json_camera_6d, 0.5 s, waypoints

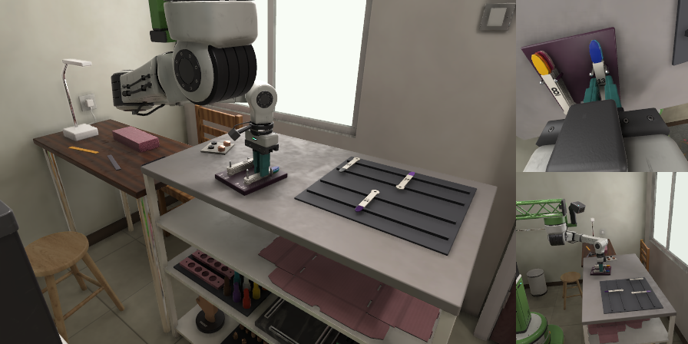R 11 -4 997, 1 90 44, 66 33 -68, 15. Base. Camera 1321, -1 -90 -44
{"arm": {"position": [0.011, -0.004, 0.997], "rotation": [0.755, -0.293, 0.587, 0.656, 0.326, -0.681], "gripper": 0.015}, "base": [0.000, 0.000, 0.000]}

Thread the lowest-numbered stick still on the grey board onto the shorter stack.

{"arm": {"position": [0.011, -0.004, 0.997], "rotation": [0.749, -0.297, 0.592, 0.663, 0.323, -0.676], "gripper": 0.030}, "base": [0.000, 0.000, 0.000]}
